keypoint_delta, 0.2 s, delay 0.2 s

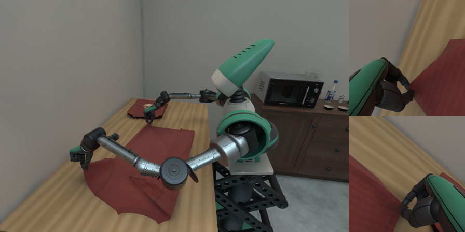R -147 593 1165, 0 100 0, -98 -1 20, 0, tips 15 40 123, 16 55 124, 7 45 63, -10 43 56, -22 42 51. L -379 572 659, -16 97 -16, 73 1 -69, 0, tips 16 -40 122, 16 -55 124, 6 -45 62, -10 -43 56, -22 -42 51. Base. Camera 1434, 2 42 91, 100 -4 0

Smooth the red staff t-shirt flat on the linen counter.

R509496498494500503494499503t501506498i501491497m500500500r500500500l501499500 L520473494503500504501499501t501494498i501508497m500500501r500500500l500500500
